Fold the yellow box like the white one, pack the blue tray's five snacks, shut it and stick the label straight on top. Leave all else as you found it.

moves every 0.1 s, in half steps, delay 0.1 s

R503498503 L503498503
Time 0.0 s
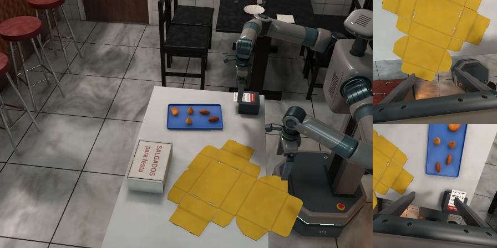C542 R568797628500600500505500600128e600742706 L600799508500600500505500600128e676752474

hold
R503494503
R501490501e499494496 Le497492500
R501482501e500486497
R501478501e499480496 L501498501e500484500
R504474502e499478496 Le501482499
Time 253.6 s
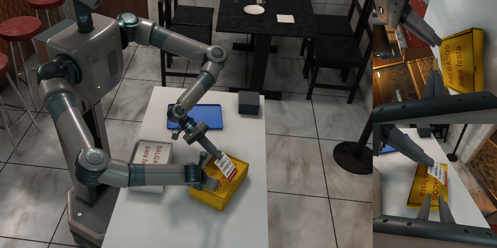C542 R530813497537579549582497443023e424734452 L538801520569557456452582532000e534739620

L488520514
L488530514
L493530510
L494534508
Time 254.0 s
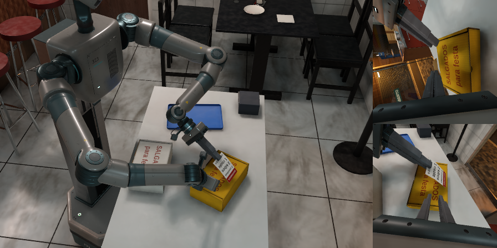C542 R530813497537579549582497443023e424734452 L537804521569557456452582532000e533742621

L491536508
L487536510
R500498506 L484538512e492524500
R509502519 L480544514e490528498
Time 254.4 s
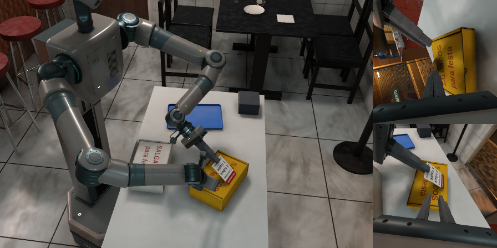C542 R530813497537579549582497443023e424734452 L535811523569557456452582532000e532747621

R520508536 L480550514e489532500
R534514556 L481548512e489534500
R540516569 L486542511e490530501
R545520576 L491526508e493518501
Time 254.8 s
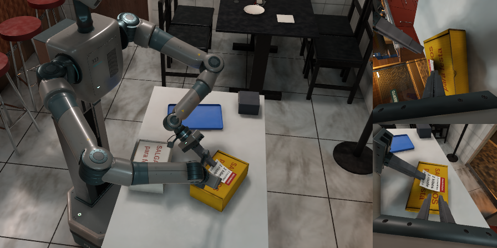C542 R534815504537578550582497443023e430735456 L532819525569557456452582532000e530752621

R543524575 Le496510501
R539530565
R531534553
R522532537500500500500
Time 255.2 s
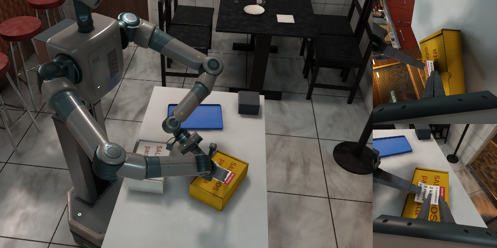C542 R542819516537579549582497443023e439739463 L532822525569557456452582532000e529754621

R513524526
R507518513
R500516506
hold
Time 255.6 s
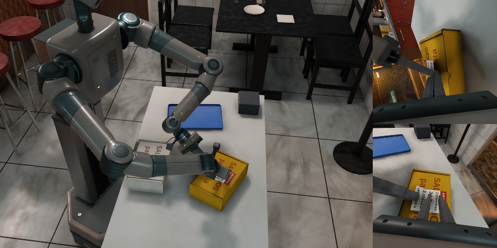C542 R544824520537579550582497443023e441742466 L532822525569557456452582532000e529754621

hold
R499508501
hold
hold
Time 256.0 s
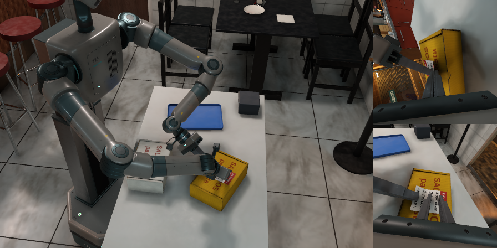C542 R544824520537578550582497443023e441742466 L532822525569558456452582532000e529754621

L499498501500500500500
hold
hold
hold
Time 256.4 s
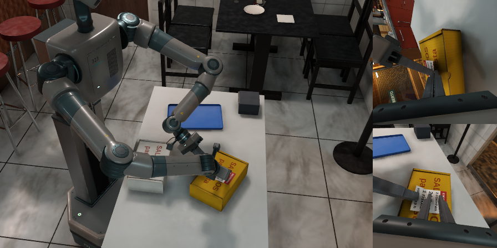C542 R544824520537578550582497443023e441742466 L532822525569558456452582532000e529754621

L499498501500500500500
hold
hold
hold
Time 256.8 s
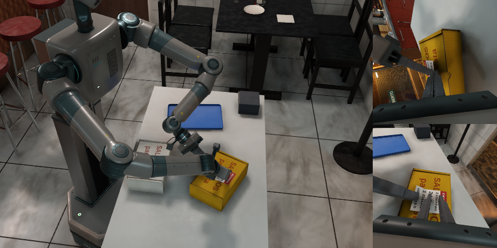C542 R544824520537578550582497443023e441742466 L532822525569558456451581532000e529754621

L499498501500500500514
hold
hold
L488490508499500499500
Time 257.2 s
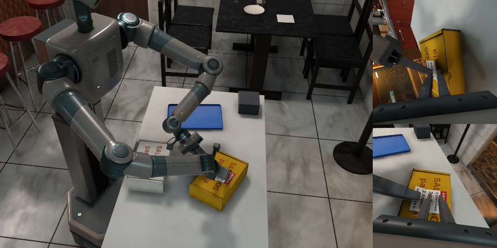C542 R544824520537578550582497443023e441742466 L532822525569558456451581532014e529754621

L474474519
L464460537501500504500
L464450556508500514500
L484452573518500527500
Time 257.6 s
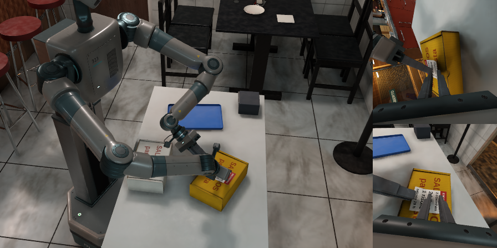C542 R544824520537578550582497443023e441742467 L528819528568558456451582531014e530753622

L509458585526500536500e540420575
L531466591526500539500e540412592
L545476595522500535540
R499500501 L554484598518498527540
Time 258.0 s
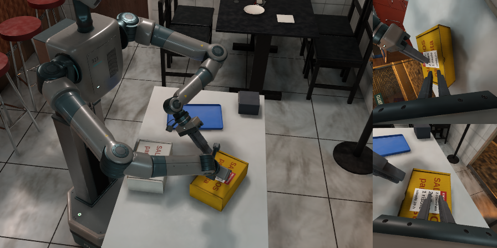C542 R544824520537578550582497443023e441742467 L528812541557574463438567540014e536742634

R499490501 L560488595515500524540
R494484503491498505500 L561490594515500522511
R486480502480498514540 L562488592514500520500
R477484505465498522540 L554490586512500519500e498456585
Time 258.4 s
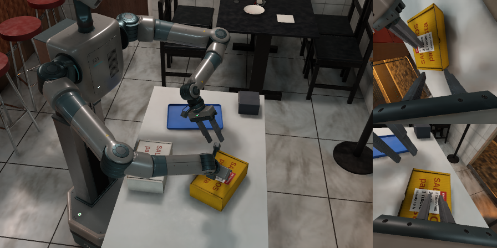C542 R544823520536580548583497444023e443739467 L539810559543586472428551547060e539730657

R472490505454500530540 L549490578511498517500e497458572
R476500504447500534516 L532494555508500512500
R480510499444500537500e598428600 L518496530
R489518497445500535500
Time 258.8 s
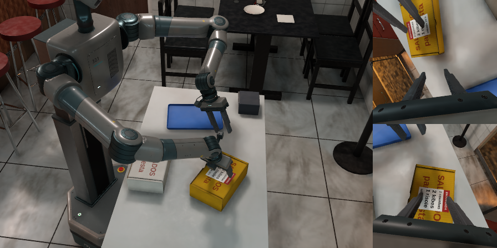C542 R541822521523593529583497445077e451727472 L547808570535591477424542549060e538725667

R493520496451500530500
R496518498465500522500
R496514498
R496510498493500504500
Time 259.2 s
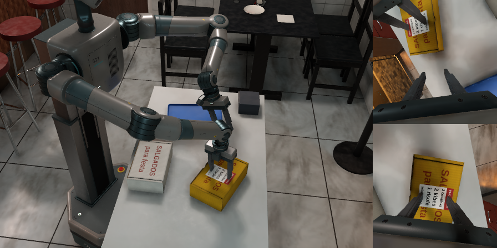C542 R540825520505600501584496446077e465720489 L548808572534591478424541550060e538724668

R496508498
R496502498
R496492498
R496474498
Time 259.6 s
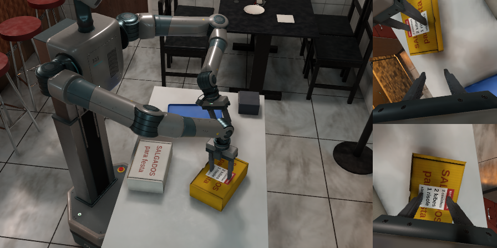C542 R540826520503600498584496446077e466721492 L547808572535591478424541550060e538724668

R496452498
R492436494 L497496500
R482430484e488452478 Le500502497
R460440461e472450455
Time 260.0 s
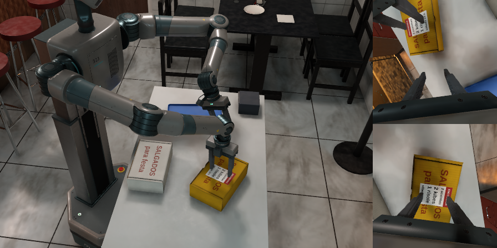C542 R539820520503600498584496446077e465717490 L547808572534591478424541550060e538725668

R436454429e447452426
R412468407e428462406
R403474394e419470403
R400476394e411474405
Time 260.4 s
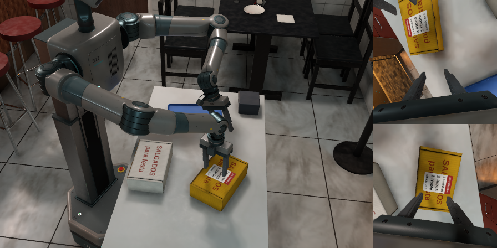C542 R531812510504600498584495446077e457708479 L548808572534591478424541550060e538725668

R401476395e410476414
R409478404e413478425
R422480414
R442486439
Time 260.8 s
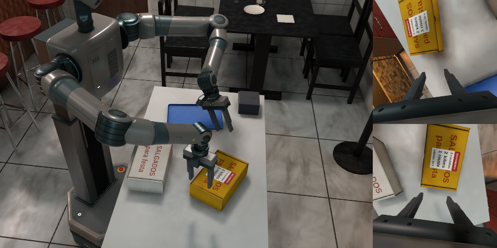C542 R514808492504600498584495446077e441702463 L547808572535591478424541550060e538725668

R467492468
hold
hold
hold
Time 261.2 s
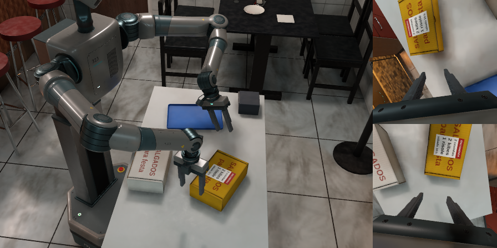C542 R507806484504600498584496446077e433701457 L547808572535591478424541550060e538725668

hold
hold
hold
R497498500 L496498498
hold
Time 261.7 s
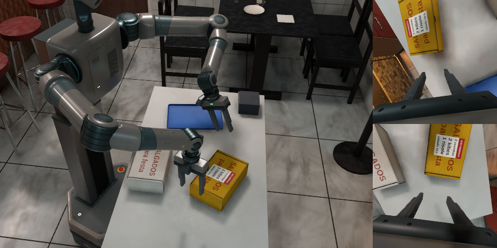C542 R507806484503600498584496446077e434701457 L547808572535591478424541550060e538725668

hold
hold
hold
hold
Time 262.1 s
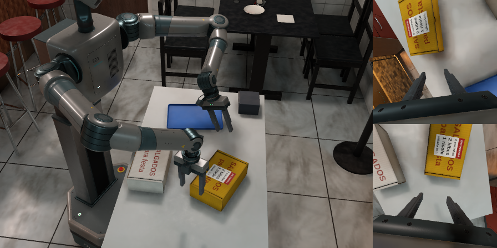C542 R507806484503600498584496446077e434701457 L547808571535591478424541550060e538725667

hold
hold
hold
hold
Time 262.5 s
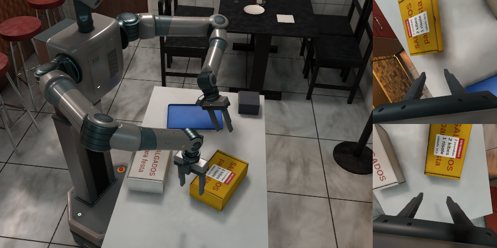C542 R507806484503600498584496446077e434701457 L547808571535591478424541550060e538725667

done
